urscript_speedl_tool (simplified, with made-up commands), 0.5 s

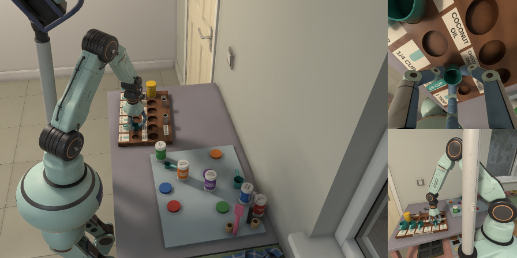R -236 1300 1443, 0 100 0, 61 0 -79, 30, tips 0 -23 146, 21 12 146, -19 11 145. Base. Camera 1344, 3 67 74, 100 -4 0

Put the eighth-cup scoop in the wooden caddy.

speedl(in_tool([0.001, 0.000, 0.003, 0.00, 0.00, 0.00]), a=5)
rq_move(226)
set_thumb([0.000, -0.014, 0.004])
set_index([0.018, 0.009, 0.007])
set_middle([-0.018, 0.009, 0.008])
set_base([0.000, 0.000, 0.000])
